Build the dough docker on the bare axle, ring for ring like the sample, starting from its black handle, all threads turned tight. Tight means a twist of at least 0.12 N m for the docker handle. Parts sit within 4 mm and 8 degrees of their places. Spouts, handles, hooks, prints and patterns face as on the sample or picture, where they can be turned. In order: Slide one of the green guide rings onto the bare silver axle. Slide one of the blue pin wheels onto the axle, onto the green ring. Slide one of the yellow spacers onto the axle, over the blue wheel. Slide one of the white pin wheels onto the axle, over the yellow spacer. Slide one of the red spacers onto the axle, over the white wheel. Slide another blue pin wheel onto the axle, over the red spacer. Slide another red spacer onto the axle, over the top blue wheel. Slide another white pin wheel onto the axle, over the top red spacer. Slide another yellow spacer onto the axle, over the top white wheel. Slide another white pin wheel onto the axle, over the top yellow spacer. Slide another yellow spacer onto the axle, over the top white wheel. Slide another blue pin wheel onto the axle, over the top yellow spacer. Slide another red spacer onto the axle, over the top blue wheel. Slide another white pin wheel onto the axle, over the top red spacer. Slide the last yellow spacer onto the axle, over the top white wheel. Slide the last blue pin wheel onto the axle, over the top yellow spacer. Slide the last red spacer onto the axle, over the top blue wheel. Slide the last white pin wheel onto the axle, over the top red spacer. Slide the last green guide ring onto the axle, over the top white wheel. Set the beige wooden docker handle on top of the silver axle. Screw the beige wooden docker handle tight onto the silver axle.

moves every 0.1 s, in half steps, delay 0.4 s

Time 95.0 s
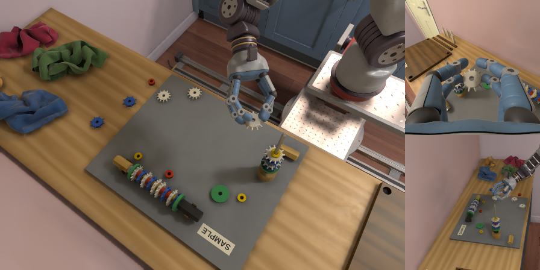C561 R531640333512543410401500487012t518486645i518514644m482526647r482472647e593549399

R512502495
hold
hold
R500502500
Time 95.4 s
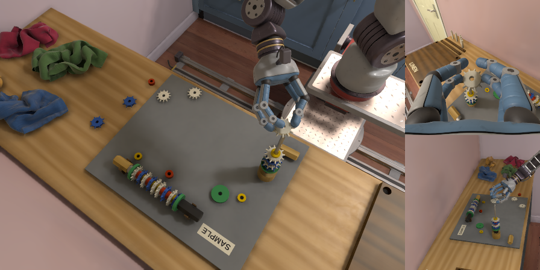C561 R545635326516543411402500482012t518486645i518514644m482526647r482472647e605546398

hold
hold
hold
R498510500
R498520500
